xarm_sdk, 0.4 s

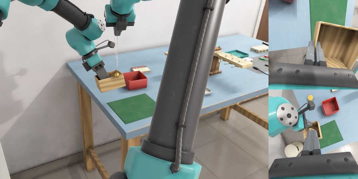R 641 -2 1129, 56 27 -79, 43 -90 0, 0. L 691 68 914, 4 -50 -87, -85 -47 23, 2. Camera -230 -230 1365, 87 16 -47, 19 -98 3
right.set_servo_cartesian([641.1, -2.4, 1129.2, 179.8, -38.2, 25.8])
right.set_gripper_position(0)
left.set_servo_cartesian([690.7, 68.4, 914.2, 165.3, -26.4, -54.7])
left.set_gripper_position(19)

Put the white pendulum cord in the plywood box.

right.set_servo_cartesian([641.1, -2.7, 1129.4, 179.8, -38.2, 25.8])
left.set_servo_cartesian([674.5, 49.6, 913.6, 165.1, -26.4, -54.6])
left.set_gripper_position(0)
